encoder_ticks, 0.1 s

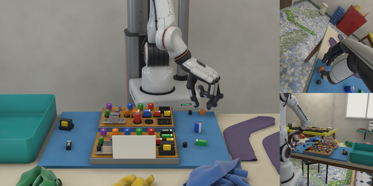R joints 7 -3 126 26 68 -122, 465 85 58, 0 0 -100, 32 95 0, 26, tips 21 43 176, 34 90 178, 9 90 178, -14 57 94, -30 56 84. Torso joints 363. Base. Camera 1850 -422 684, -91 17 -37, 19 98 -1
2131,2010,3483,2340,2819,665,26,21,43,176,34,90,178,9,90,178,-14,57,94,-30,56,84,363,0,0,2048

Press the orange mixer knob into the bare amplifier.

2132,2020,3495,2358,2796,658,26,22,43,176,33,90,178,9,90,178,-14,57,93,-30,56,83,363,0,0,2048
